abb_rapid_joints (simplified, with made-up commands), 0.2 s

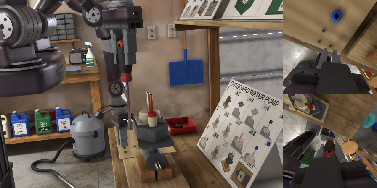R joints 23 5 10 123 0 43 -58, 330 -306 432, -1 0 -100, 58 -82 -1, 32. L joints -16 39 79 58 2 3 30, 327 109 56, 1 0 -100, 26 -97 1, 19. Torso joints 988. Base. Camera 267 -1110 533, 12 97 -23, 99 -14 -7
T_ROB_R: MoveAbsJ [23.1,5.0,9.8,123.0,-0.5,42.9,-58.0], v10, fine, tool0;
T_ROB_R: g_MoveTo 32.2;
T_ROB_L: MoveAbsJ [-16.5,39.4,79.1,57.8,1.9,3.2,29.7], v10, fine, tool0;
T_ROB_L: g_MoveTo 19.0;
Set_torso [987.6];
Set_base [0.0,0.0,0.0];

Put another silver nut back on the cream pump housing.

T_ROB_R: MoveAbsJ [23.1,5.4,9.3,123.3,-0.5,42.7,-58.0], v10, fine, tool0;
T_ROB_R: g_MoveTo 22.7;
T_ROB_L: MoveAbsJ [-16.4,42.8,81.0,51.7,1.1,4.1,30.9], v150, fine, tool0;
Set_torso [988.6];
Set_base [0.2,-0.1,0.0];
